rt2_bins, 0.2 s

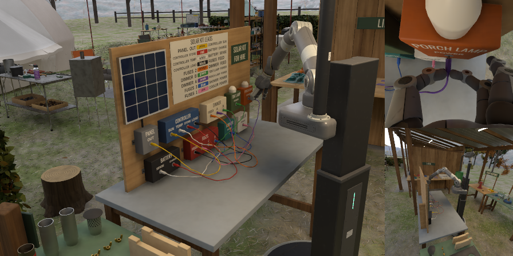R 763 -279 219, 44 17 -88, 34 -94 -1, 5, tips 0 -17 159, 30 94 176, 0 11 161, -30 107 171. Base. Camera -923 1364 851, 78 -53 -33, -57 -82 -4

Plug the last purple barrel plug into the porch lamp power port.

0 128 128 128 128 128 128 255 128 131 126 128 128 128 128 123 124 128 128 128 128 128 128
